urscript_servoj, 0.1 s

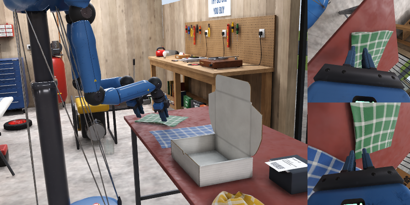R joints -14 -2 101 13 -76 54, 482 -65 54, 32 31 -90, 58 69 44, 23. L joints -45 -8 106 -27 -96 -10, 376 65 56, 34 30 -89, 69 56 45, 23. Torso joints 725. Base. Camera -41 -1682 527, 27 94 -22, 96 -29 -5
servoj([-0.2432, -0.0399, 1.7563, 0.2311, -1.3229, 0.9359]) # right
rq_move(192) # right
servoj([-0.7810, -0.1331, 1.8521, -0.4727, -1.6670, -0.1683]) # left
rq_move(192) # left
set_torso([0.725])
set_base([0.000, 0.000, 0.0000])

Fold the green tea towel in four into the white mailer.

servoj([-0.2952, -0.0048, 1.8078, 0.1457, -1.4770, 0.8159]) # right
rq_move(173) # right
servoj([-0.6358, -0.1273, 1.9285, -0.3699, -1.6515, -0.5015]) # left
rq_move(173) # left
